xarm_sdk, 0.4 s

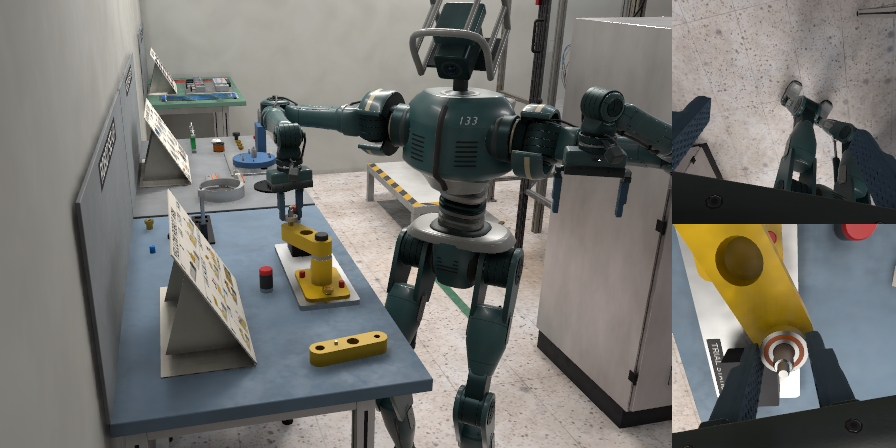R 313 -334 1020, 0 1 -100, 82 -57 -1, 35. L 311 390 1168, 0 0 -100, 34 -94 0, 110. Base. Camera 1654 613 1608, -80 -48 -35, -52 86 0
right.set_servo_cartesian([313.0, -334.3, 1019.7, -179.6, -0.1, 55.4])
right.set_gripper_position(268)
left.set_servo_cartesian([310.9, 390.3, 1168.4, 179.8, 0.1, 19.8])
left.set_gripper_position(850)
base.move(0.0, 0.0, 0.0)

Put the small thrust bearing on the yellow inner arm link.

right.set_servo_cartesian([313.1, -334.0, 1003.4, -179.7, -0.1, 55.4])
right.set_gripper_position(1)
left.set_servo_cartesian([311.0, 390.2, 1168.5, 179.8, 0.1, 19.8])
